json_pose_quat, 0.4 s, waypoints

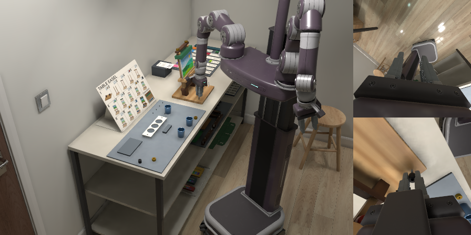R -30 -534 861, 0 -1 -100, 2 100 -1, 16. L 190 409 1224, -25 9 -96, 84 -47 -27, 40. Base. Camera 1365 1096 2112, -50 -67 -56, -80 60 0
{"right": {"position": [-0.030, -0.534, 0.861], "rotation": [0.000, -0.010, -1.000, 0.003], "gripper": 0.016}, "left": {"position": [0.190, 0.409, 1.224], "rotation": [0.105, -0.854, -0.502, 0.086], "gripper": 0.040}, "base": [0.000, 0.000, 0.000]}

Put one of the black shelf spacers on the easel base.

{"right": {"position": [-0.030, -0.534, 0.850], "gripper": 0.000}, "left": {"rotation": [0.105, -0.854, -0.502, 0.087]}}
